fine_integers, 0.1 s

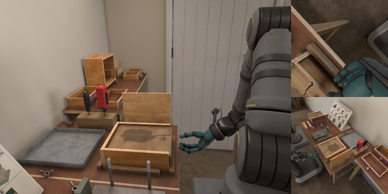R 191 -294 70, 100 -1 -1, -1 0 -100, 22, tips 13 22 104, 17 57 105, 4 57 105. Base. Camera 235 296 479, 14 -92 -36, -99 -14 -4
19138,-29355,6989,-12088,12228,-12187,2212,1278,2195,10410,1744,5659,10548,357,5673,10502,0,0,0

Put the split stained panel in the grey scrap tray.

20159,-29285,7071,-12088,12226,-12186,2221,1289,2170,10413,1823,5610,10511,359,5693,10509,-1,2,0
